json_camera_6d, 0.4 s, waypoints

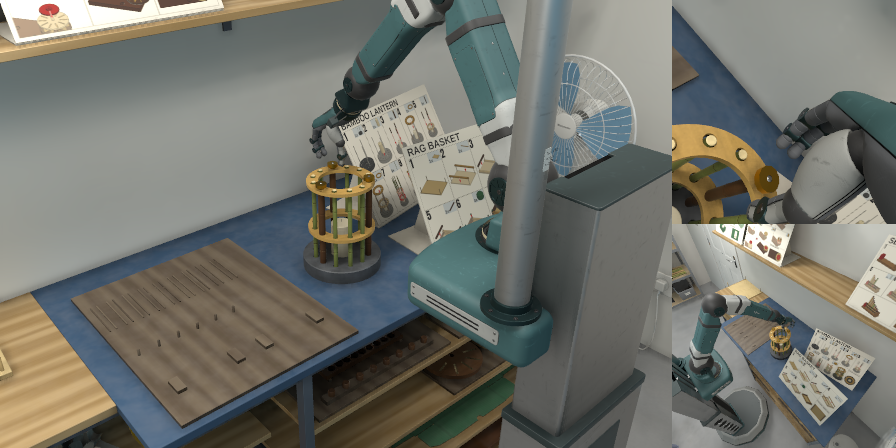R -13 -160 1640, 10 83 54, -68 -35 65, 56, tips 15 11 125, 21 82 125, 4 83 126. Base. Camera 1764, -2 -88 -48
{"arm": {"position": [-0.013, -0.160, 1.640], "rotation": [-0.731, 0.433, -0.528, -0.675, -0.345, 0.652], "gripper": 0.056, "thumb": [0.015, 0.011, 0.125], "index": [0.021, 0.082, 0.125], "middle": [0.004, 0.083, 0.126]}, "base": [0.000, 0.000, 0.000]}

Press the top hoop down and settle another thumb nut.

{"arm": {"position": [-0.011, -0.152, 1.644], "rotation": [-0.533, 0.626, -0.569, -0.820, -0.218, 0.529], "gripper": 0.060, "thumb": [0.015, 0.009, 0.125], "index": [0.021, 0.084, 0.125], "middle": [0.004, 0.084, 0.126]}, "base": [0.000, 0.000, -0.001]}
